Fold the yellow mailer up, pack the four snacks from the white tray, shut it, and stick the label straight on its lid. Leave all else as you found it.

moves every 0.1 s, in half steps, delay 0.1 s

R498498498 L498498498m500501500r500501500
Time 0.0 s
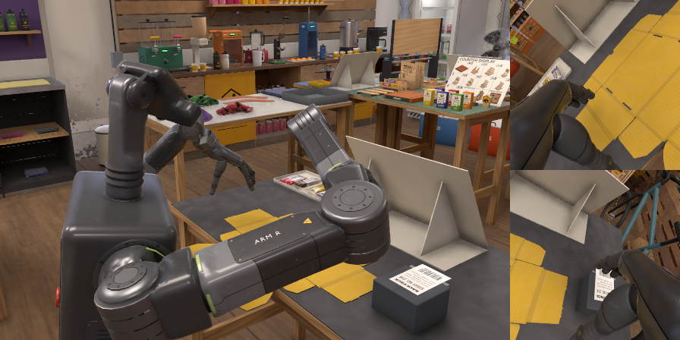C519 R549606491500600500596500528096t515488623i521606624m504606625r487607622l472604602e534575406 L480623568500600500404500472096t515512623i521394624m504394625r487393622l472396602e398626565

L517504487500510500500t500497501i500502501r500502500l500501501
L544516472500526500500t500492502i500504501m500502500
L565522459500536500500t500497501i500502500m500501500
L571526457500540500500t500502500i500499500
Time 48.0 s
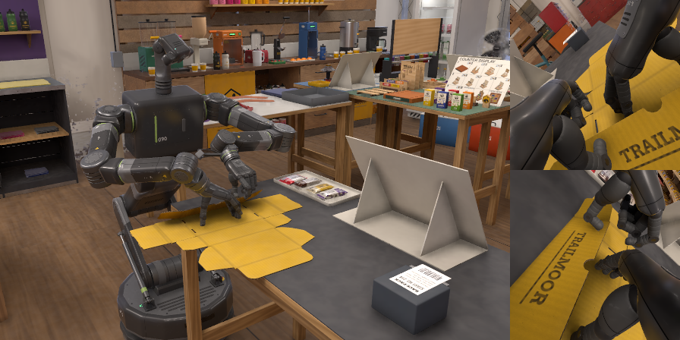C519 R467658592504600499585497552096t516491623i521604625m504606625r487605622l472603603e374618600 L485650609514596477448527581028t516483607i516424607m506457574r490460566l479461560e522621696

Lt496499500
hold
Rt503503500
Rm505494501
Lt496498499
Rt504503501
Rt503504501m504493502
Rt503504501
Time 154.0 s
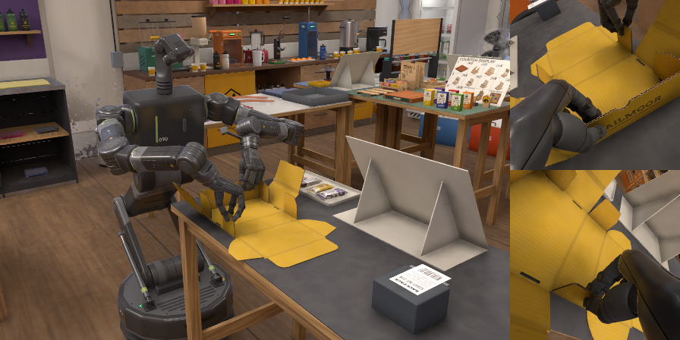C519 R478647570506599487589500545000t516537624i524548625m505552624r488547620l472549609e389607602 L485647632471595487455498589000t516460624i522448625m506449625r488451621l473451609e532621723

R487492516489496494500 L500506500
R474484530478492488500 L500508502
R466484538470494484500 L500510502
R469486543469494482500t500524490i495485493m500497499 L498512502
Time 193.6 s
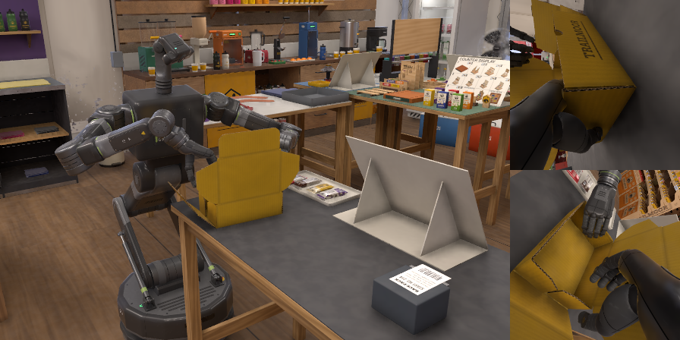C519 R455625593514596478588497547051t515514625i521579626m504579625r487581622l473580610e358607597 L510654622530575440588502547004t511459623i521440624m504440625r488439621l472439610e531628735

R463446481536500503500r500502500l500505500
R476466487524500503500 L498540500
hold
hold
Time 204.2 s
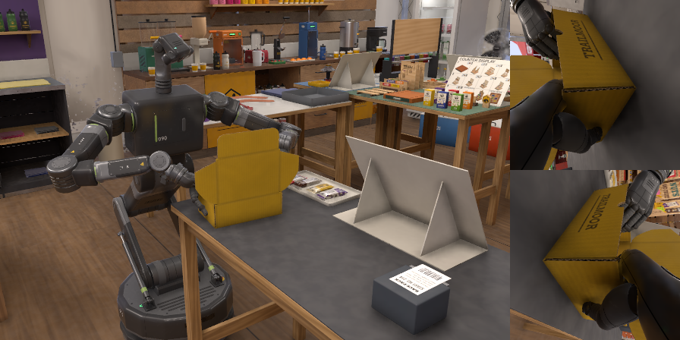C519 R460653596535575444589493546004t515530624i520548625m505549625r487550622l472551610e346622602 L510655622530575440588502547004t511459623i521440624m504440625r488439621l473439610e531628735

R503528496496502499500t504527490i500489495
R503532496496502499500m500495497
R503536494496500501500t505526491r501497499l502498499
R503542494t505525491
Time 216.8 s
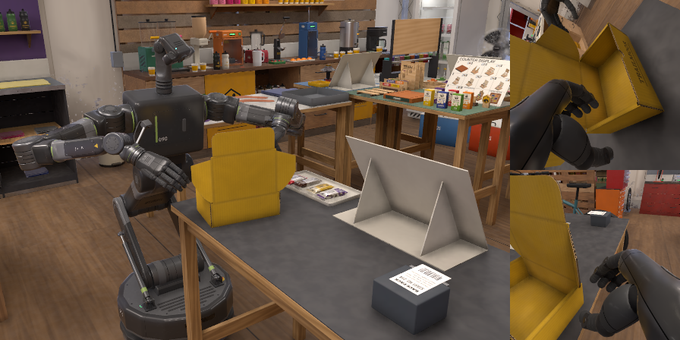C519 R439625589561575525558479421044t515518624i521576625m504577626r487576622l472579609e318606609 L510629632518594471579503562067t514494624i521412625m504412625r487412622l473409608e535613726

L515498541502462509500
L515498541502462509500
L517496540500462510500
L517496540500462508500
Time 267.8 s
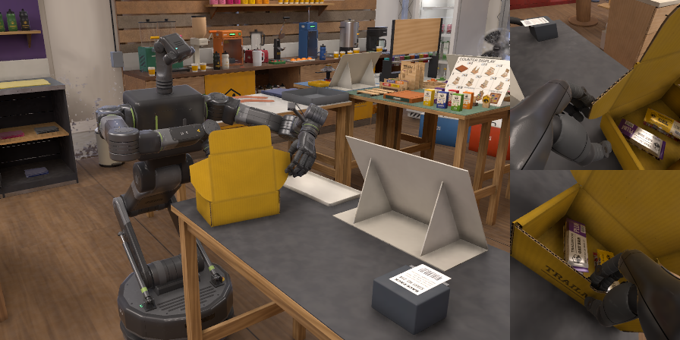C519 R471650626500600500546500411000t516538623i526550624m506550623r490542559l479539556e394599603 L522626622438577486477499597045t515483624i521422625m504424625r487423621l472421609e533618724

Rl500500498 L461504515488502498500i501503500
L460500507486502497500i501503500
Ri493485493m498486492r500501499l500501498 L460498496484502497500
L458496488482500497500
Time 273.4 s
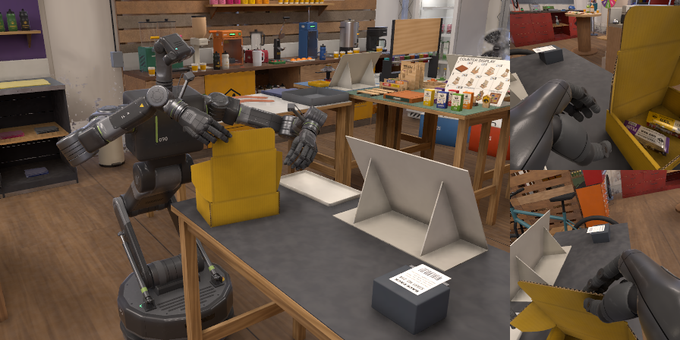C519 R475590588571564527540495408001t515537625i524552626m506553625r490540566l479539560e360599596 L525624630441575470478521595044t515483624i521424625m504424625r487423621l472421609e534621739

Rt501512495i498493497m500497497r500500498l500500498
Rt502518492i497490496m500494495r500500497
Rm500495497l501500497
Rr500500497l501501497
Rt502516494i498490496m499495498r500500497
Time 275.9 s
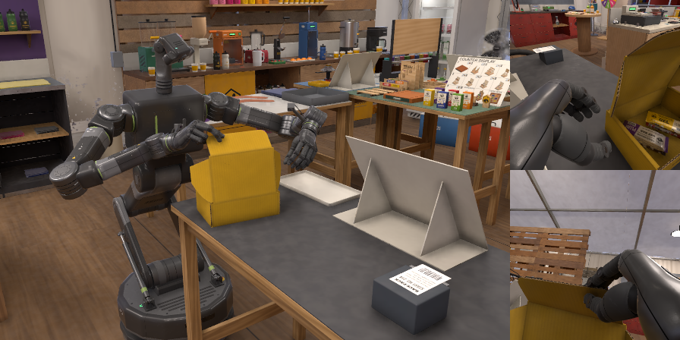C519 R468597603593528478517410459000t518542623i525555627m507553625r490543556l478542551e346631605 L525624631441575470478521595044t515483624i521424625m504424625r487423621l472421609e534621739

R503546494470500486500t497512495i496486494
R502548490472500489500
R505552487475502491500t499514495i498490496e513578561
R505552485481502492500e510552545
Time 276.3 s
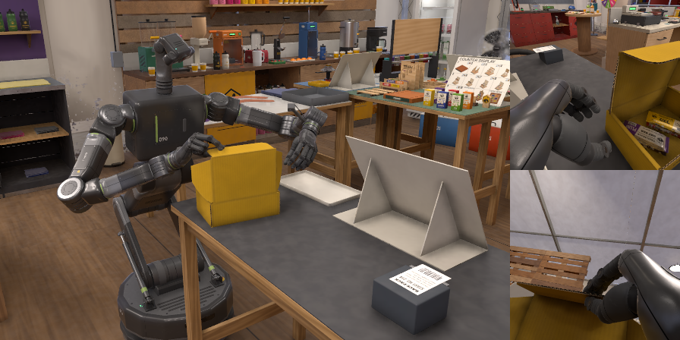C519 R469605602595513473508402481000t515539624i523551626m507554625r490543556l478542551e346647616 L525624630441575470478521595044t515483624i521424625m504424625r487423621l472421609e534621739

R502528490493500497500e507528526
R498500498504500503500t502515495i497493497
R498480502509500506500
R497474504509500506500t502512496i498494498
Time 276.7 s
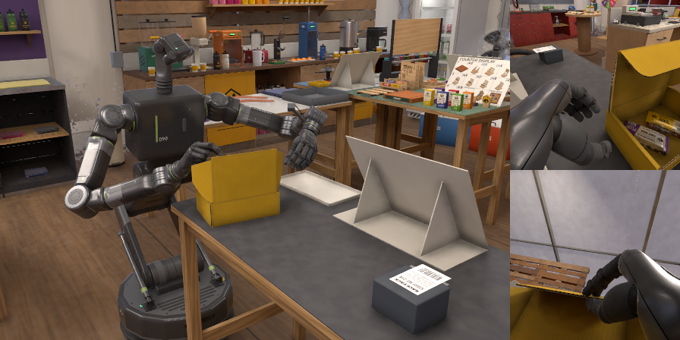C519 R469609601596507471504401488000t513539624i524550625m507557626r490543556l478542551e348655622 L525624630441575470478521595044t515483624i521424625m504424625r487423621l472421609e534621739

R496470501509500504500t501504499i500497499m500497499
R496470497509500504500t500499500i501500500m500503501
R499468496509500504500t499499500m500504501
R500470498509500506500t499498499i500501499m500505500
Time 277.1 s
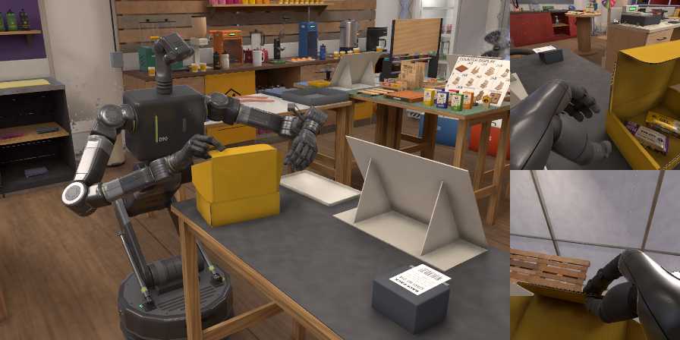C519 R469604601595512472507402482000t514538624i524552626m507555625r490543556l478542551e348649617 L525624630441575470478521595044t515483624i521424625m504424625r487423621l472421609e534621739

R498468502513500507500t499498500i500502500m500504500
R493466505515500507500t500495500i500506499m500505500r500499501l500500501
R474458521517500507500t501489500i500515499m500509500r500498504l501498503
R454454538517500507500t501489500i500516499m500509499r500499503l501498506e467434471
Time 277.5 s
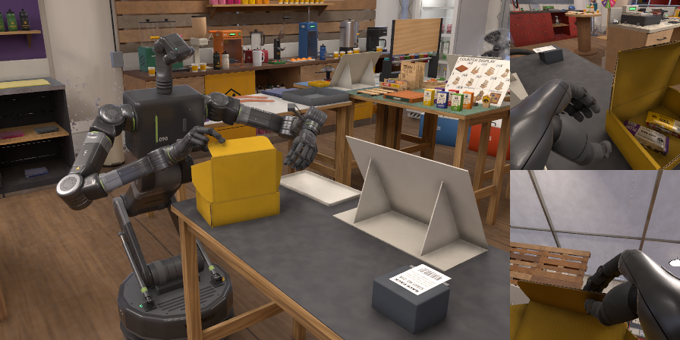C519 R469598601595518474511404473008t513535624i524555626m507561626r490543556l478542551e347640610 L525624630441575470478521595044t515483624i521424625m504424625r487423621l472421609e534621739

R459468533511500506500t501493500i499511500r500498506l500499503
R481486515t501497500m499502500r500499504l501498503
Rr500500504l501498503
R500498500r500500502
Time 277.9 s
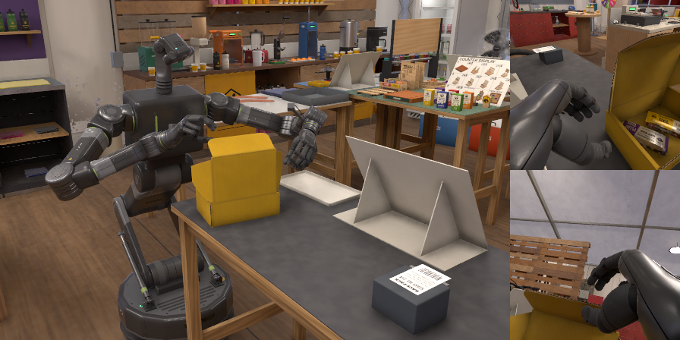C519 R462592607594524475515407466030t514525624i524570625m507570625r490540562l478540556e342630606 L525624631441575470478521595044t515483624i521424625m504424625r487423621l472421609e534621739

Rr500500502
Rr500500502l500501501
Rr500500502
R496496501l500501501
hold
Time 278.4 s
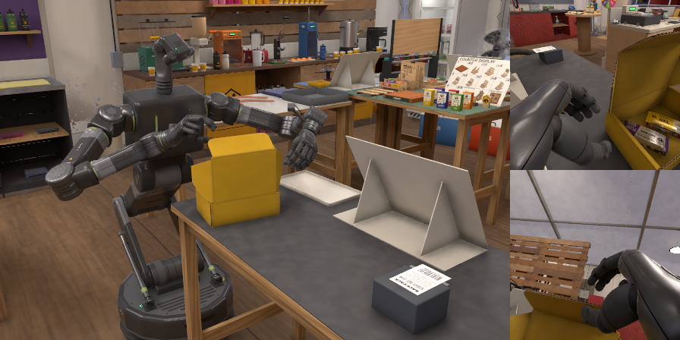C519 R462592607594524475515407466030t515524624i523570625m506569625r490541566l479539559e342630606 L525624630441575470478521595044t515483624i521424625m504424625r487423621l472421609e534621739

hold
R498498502
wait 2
Ri500501501
Rt500493502i500509503m500505501r500499504l500499501
Rt500480502i499520502m500517502r499500522l502496511
Rt500470500i498530499m499523502r497523548l499507535
Rt501472497i498523497m498525500r497551550l495538547
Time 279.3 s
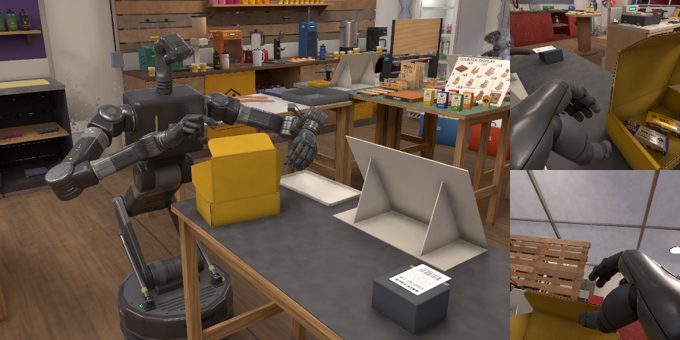C519 R462592607594524475515407466057t515511626i523585628m506580627r490539581l480536567e342630606 L525624630441575470478521595044t515483624i521424625m504424625r487423621l472421609e534621739

Ri498515497m498521498r498562530l491565529
Rt500492498r500537508l494550509
Rr501518498l499526495
Rr500509498l501509496
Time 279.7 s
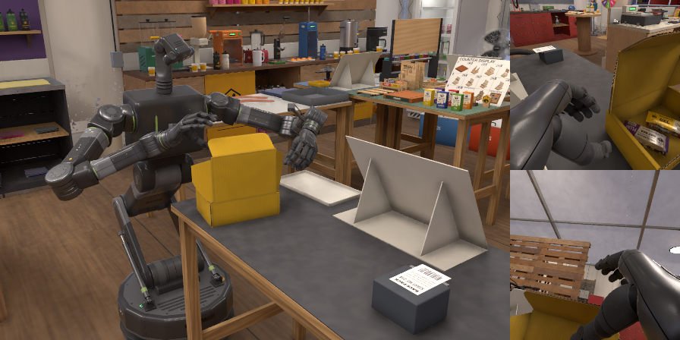C519 R462592607594524475515407466096t515488623i521605624m504605626r487599623l472596606e342630606 L525624630441575470478521595044t515483624i521424625m504424625r487423621l472421609e534621739

Ri500499500r500505499l500504498 Li500499500
R477498492500498508500t500505501i500491501m500496499r500496499l500498501 L499486504495504495500t500506500i500494500m500494500r500494500l500495500
R446496475498496522500r500496500 L505470507488512488500t500511500i500488500m500488500r500489500l500489500
R424492463496494532500t500506501m500495500r500496500 L506458509481518482500t500516500i500484500m500484500r500484500l500487498
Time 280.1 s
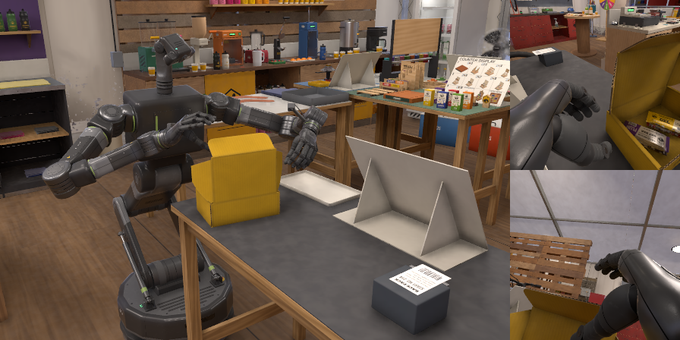C519 R460592606593528476519408466096t515491624i521599625m504603625r488601622l472599605e340628606 L526623631442576470481523595050t515486625i521421625m504420625r487420622l472418610e534621739

R418492460497492536500m500499501r500497500 L506456509479522480500t500515500i500485500m500485500r500485500l500490497
R420492460499492536500t500508502i500497501m500497501 L508458510479522480500r500491500l500493497
R426494463498494532500t500502500i500500501m500497500 L509460506481520482500
R433496467498496530500t500504501i500498501m500499500 L507464503483518483500
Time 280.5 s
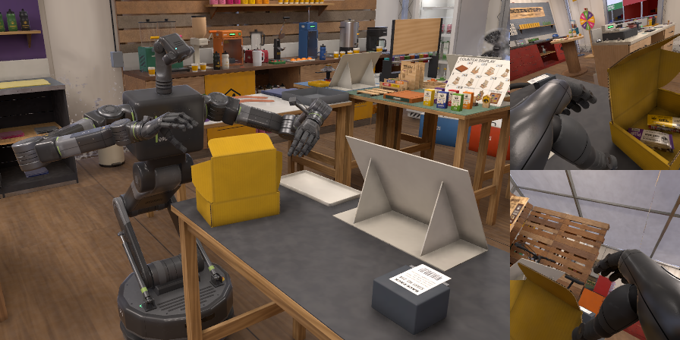C519 R443592597584550480543415470085t515497625i521595626m504600626r488598622l472597606e318607610 L528614632448579466499539592084t515502625i521404626m504404625r487403622l473406608e534620738

R449498468499496526500t500509501i500495501m500499500 L505468497483518483500
R466498473500496522500t500516501i500491500m500497500 L502470490485516485500
R484502479499496516500t500514501i500493500 L498478479486514487500
R499506484499496514500t500491498i500506499m500499500 L495482464486514487500
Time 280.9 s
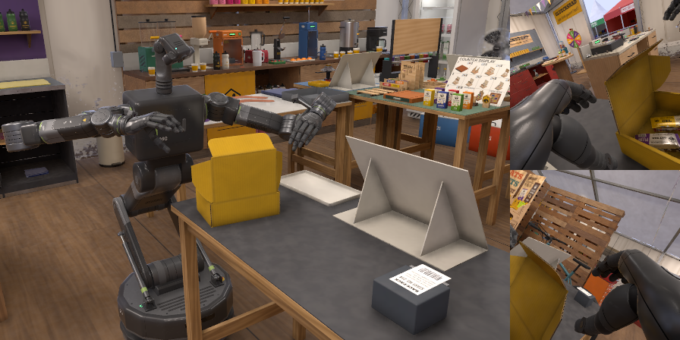C519 R434592591575564481558424472068t515509626i521588626m504597626r488598622l472597606e307594617 L529608631453580463515548586085t515503625i521403626m504403625r487403622l473404607e534620733

R513514484499496514500e519478485 L487488441485516485500
R531520477499498516500t500487498e535472474 L481490419483516483500
R555532466498498520500e563474457 L477494406483516483500
R573542457497496526500t500498500 L481494419485514485500
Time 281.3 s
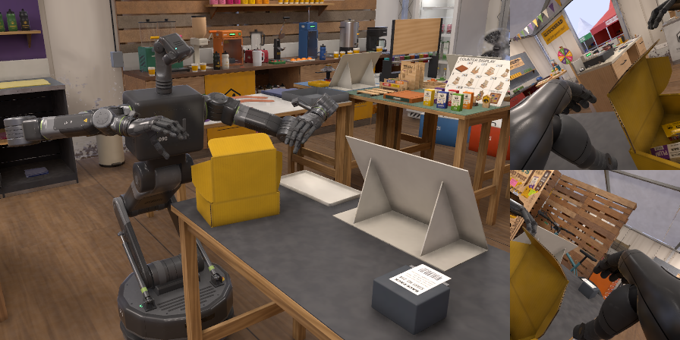C519 R438596586568571483566430473083t515498624i521596626m504596626r488598622l472597606e311590614 L527606617458581459530555578085t515503625i521403626m504403625r487403622l473404607e532619719

R580548454497494528500 L488498455
R573538467498496522500 L490496488496502497500
R559520499498498512500 L474496499
R547506521 L456498496
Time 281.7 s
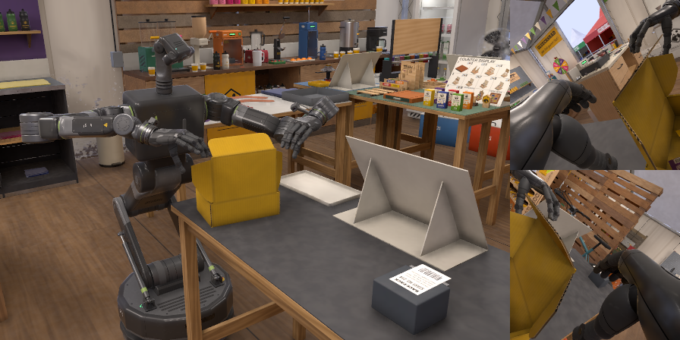C519 R453606578555582484578442477085t515497624i521596626m504596626r488598622l472597606e328584604 L524606608460581457537557573085t515503625i521403626m504403625r487403622l473404607e529617708

R537500529 L451502493
R533500531 L454502493e499508504
R529500532e528500491 L455500500
R530500534 L455500504
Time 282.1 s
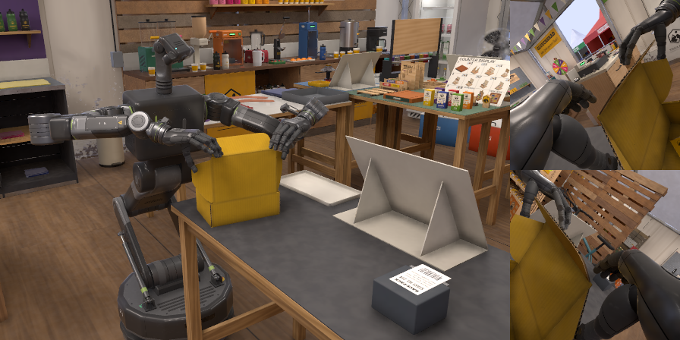C519 R461607584555582484579443477085t515497624i521596626m504596626r488598622l472597606e336585601 L514607606460581457537557573085t515503625i521403626m504403625r487403622l473404607e528619708

R533500539 L451502503
R529506540502498500500 L452506505500504500500t501499500
R511512537502492502500 L464512516502508498500
R496518532500488502500t502503501 L475518524502510498500t502499500
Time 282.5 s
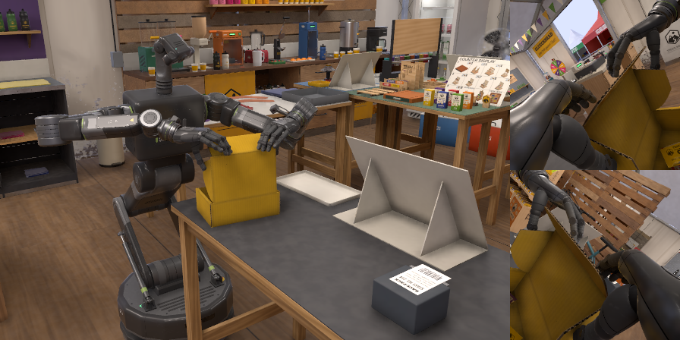C519 R467608591554582485579443478086t513495624i521596626m504596626r488598622l472597606e342586599 L505608607459581458538557573086t513504624i521403626m504403625r487403622l473404607e528621710

R490522533500488502500 L480522529504512499500t503498500
R490526533502488502500t503503501 L482526529504514499500
R490528529501488504500 L485528526502512498500t503498501
R491530527501488504500t504502500 L485528526502512498500
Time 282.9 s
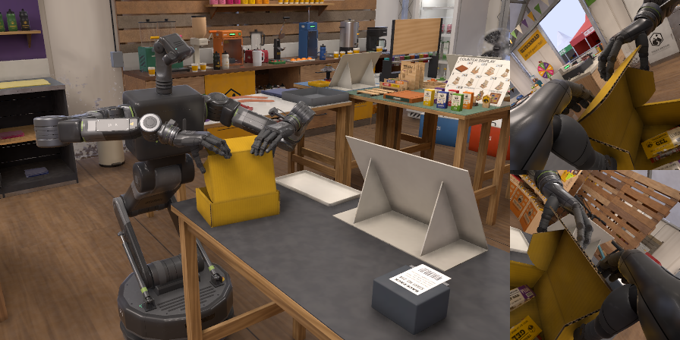C519 R465613598554584490582445485085t513497625i521596626m504597626r488598622l472597606e341586600 L501613613457583464546554571085t514504624i521403626m504403625r487403622l473404607e528624712

R493530527501488504500 L485528524502512498500t502498501
R493532525502488502500i501500500 L486532522504514499500
R494534523502486502500e502498500 L486534518504514499500
R495530517500488502500t503501500e502492500 L489530514502510498500t502498500
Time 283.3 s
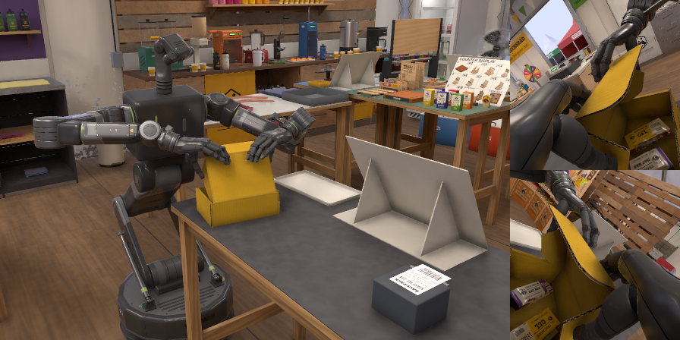C519 R464620603552585495585448492085t515497624i521597625m504596626r488598622l472597606e340587600 L499620618455584470553552567085t515503625i521403625m504403625r487403622l473404607e528627714

R498516510500494502500e502492500 L492516509500506500500
Ri500499500e504502499 L497504504500502500500
hold
hold
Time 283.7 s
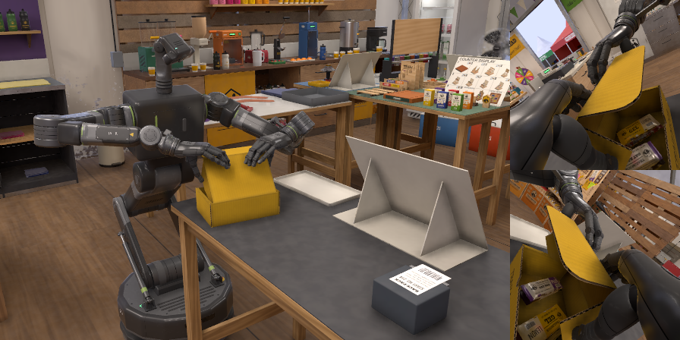C519 R463623605551586497586449495085t516497624i521597625m504597626r488598622l472597606e340586600 L498623619455585472555551566085t516503624i521403625m504403625r487403622l473404607e527628715

Rt501502501
Lt500498501
R498498502t501500501i500501500m500502500r500501500l500502499 Lt500501501i500498500m500498500r500497500l500496498
R494500501t501494500i500507500m500508500r500507500l500506497 L503500505t500507499i500493499m500493500r500492500l499493496
R488502500t501493499 L508502510t500507498
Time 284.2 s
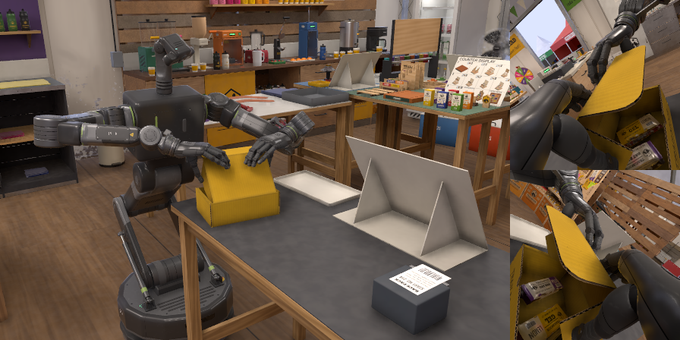C519 R463623604551586497586449495087t516496625i521598625m504598626r488598622l472599605e340586600 L498623619455585473556551566088t516505625i521401625m504402625r487401622l473403606e528629715

R484502499t501494498i500505499 L510502510t500506498
R480498498t499504501i500498501m500497500r500497500l500497501 L510502510
R465472491502504500500t498511501m500491500r500490500l500492504 L507500507t499501501
R452446487508508500500t499516501m500489500r500488500 Lt499499501
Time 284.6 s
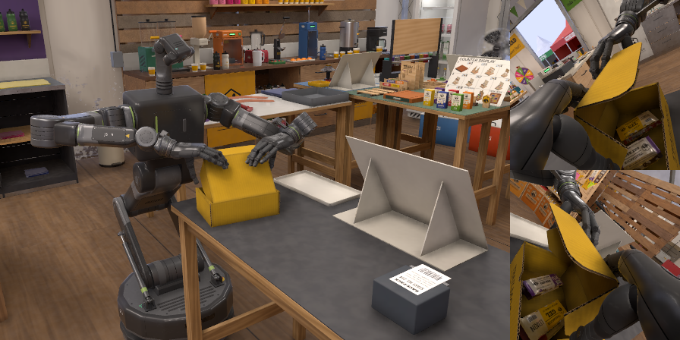C519 R460623604551586497586449495096t516492624i521605625m504602626r488602622l472600604e337587601 L500624621455585472555551566096t516512623i521395624m504396625r487395622l472401605e528629716

R454436493515518499500i501500500m500489500r500488500 Li501502501
R469444504520524500500t500501500i500498501m500500499r500499500e471482515
R482450511522528500500t500514500i500487502m500495500r500499500l500496502 Li501503501
R489454514525530499500t500502500i500498500r500497500l500498501
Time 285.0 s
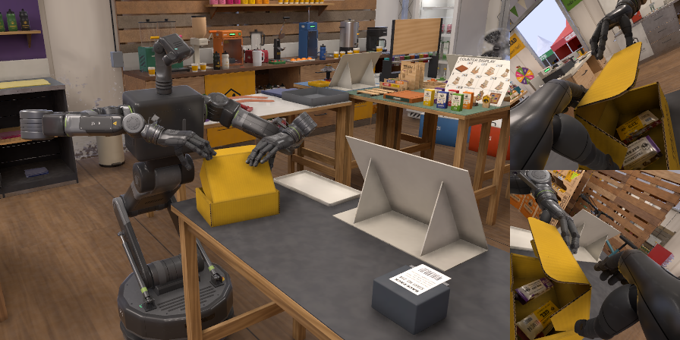C519 R451611603551586500584450478077t515504625i521600626m504593625r488591622l472595607e328582605 L500624621455585472555551566096t515511623i521395624m504396625r487395622l472400605e528629717

R495458515525530499500i500496499m500495500l500497501
R501460516523530498500i500495498l500497501
R513464519523530498500i500491499m500499500
R523468519523530498500t500511500i500499501m500496500 Li501503501
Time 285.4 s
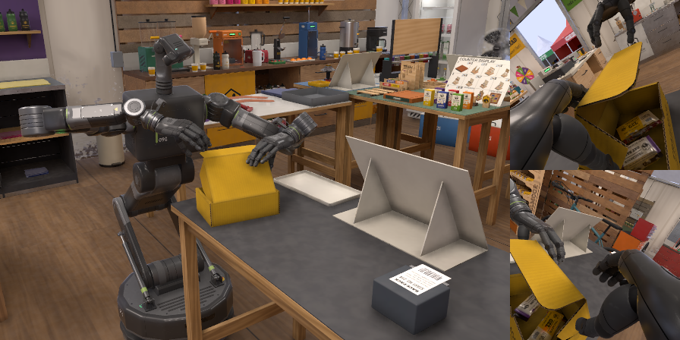C519 R451603606553585504575455452067t515507625i521590626m504588625r488588622l472591609e328580605 L500624621455585472555551566096t515511623i521395624m504396625r487395622l472400605e528629717

R537474521525528499500t501525497i500494501m500493499 Li501504501
R548478523525530499500t500497500i500498500m500501500 Li500505501
R554482525523530498500i500498499m500503500e582466487 Li500506501
R556482525523530498500e583460493 Li500507502
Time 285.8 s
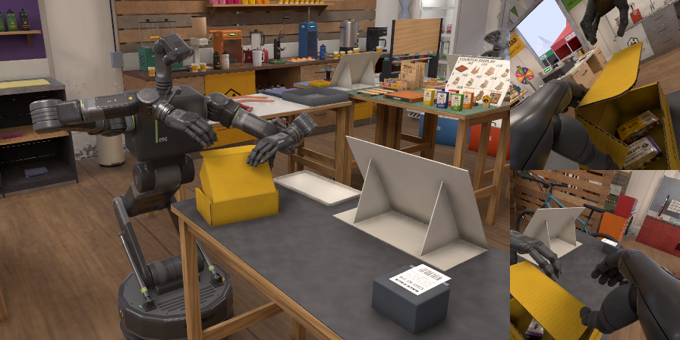C519 R459598610555583507562465430053t516517625i521586626m504585625r488587622l472590609e339575603 L500624621455585472555551566096t515511624i521397625m504396625r487395622l472400605e528629717

R552490524523528498500 Li500508502
R550502524523528498500 Li500509503
R543516520520524500500 Li500508502
R535526517515520499500 Li500507501
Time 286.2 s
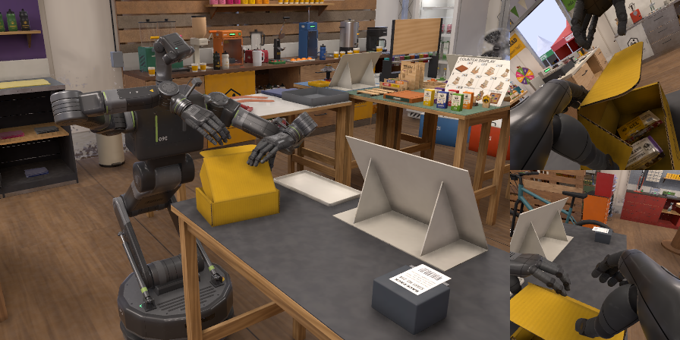C519 R471597615557581509546477414065t515507625i521587626m504587625r488587622l472590609e356569601 L500624621455585472555551566096t515510624i521401626m504396625r487395622l472400605e528629717

R518526514499514494500
R504520513483506491500
R494516511474500489500 Li501506502
R494516509472498489500e509512496 L502500498502500498500t500495501i501503501m500503500r500502500l500502501
